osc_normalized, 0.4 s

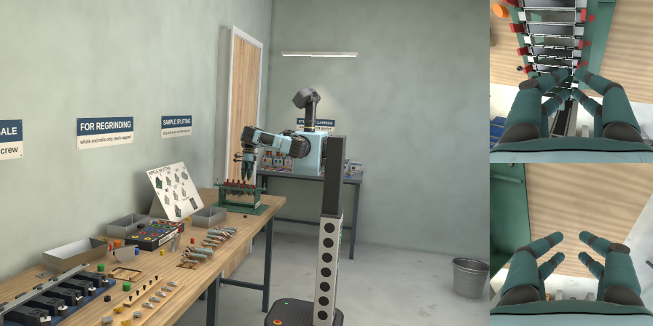R 495 -274 142, 0 0 -100, 20 -98 0, 21, tips 18 -19 131, 19 19 131, -19 19 131, -19 -19 131. L 428 -77 196, -1 15 -99, 6 -99 -15, 8, tips 19 12 130, 19 -12 131, -19 -9 130, -19 9 131. Base. Camera -310 2284 623, 30 -94 -14, -95 -31 5

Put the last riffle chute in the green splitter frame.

[-0.064, 0.395, 0.234, 0.000, 0.000, 0.000, 0.60, 0.000, 0.000, 0.000, 0.000, 0.000, 0.000, 0.000, 0.000, 0.000, 0.000, 0.000, 0.000, 0.176, 0.374, 0.065, -0.033, -0.016, 0.632, 0.60, 0.000, 0.017, 0.003, 0.000, -0.019, 0.000, 0.000, -0.022, 0.003, 0.000, 0.022, 0.001, 0.000, 0.000, 0.000]
